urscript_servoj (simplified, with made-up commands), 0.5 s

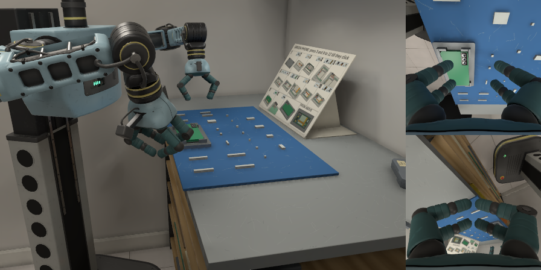R joints 78 84 -66 112 109 -88 -140, 418 -320 139, 7 33 -94, -98 19 0, 4, tips 19 -10 109, 19 10 109, -19 9 109, -19 -10 109. L joints 91 80 -81 139 -81 84 84, 347 216 116, 10 -19 -98, 90 43 0, 61, tips 19 39 120, 19 -38 120, -19 -38 120, -19 38 120. Torso joints 650. Base. Camera 651 -918 401, -23 91 -33, 97 24 -1
right: servoj([1.3557, 1.4731, -1.1595, 1.9528, 1.8938, -1.5386, -2.4514])
right: rq_move(246)
right: set_thumb([0.019, -0.010, 0.109])
right: set_index([0.019, 0.010, 0.109])
right: set_middle([-0.019, 0.009, 0.109])
right: set_ring([-0.019, -0.010, 0.109])
left: servoj([1.5816, 1.4048, -1.4084, 2.4194, -1.4209, 1.4654, 1.4625])
left: rq_move(116)
left: set_thumb([0.019, 0.039, 0.120])
left: set_index([0.019, -0.038, 0.120])
left: set_middle([-0.019, -0.038, 0.120])
left: set_ring([-0.019, 0.038, 0.120])
set_torso([0.650])
set_base([0.000, 0.000, 0.0000])

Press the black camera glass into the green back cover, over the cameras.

right: servoj([1.3556, 1.4716, -1.1597, 1.9519, 1.8922, -1.5390, -2.4510])
right: set_index([0.019, 0.011, 0.109])
right: set_middle([-0.019, 0.010, 0.109])
left: servoj([1.6703, 1.5609, -1.2798, 2.2884, -1.2321, 1.6603, 1.2205])
left: set_thumb([0.019, 0.038, 0.121])
left: set_index([0.019, -0.040, 0.120])
set_base([0.000, 0.000, -0.0003])
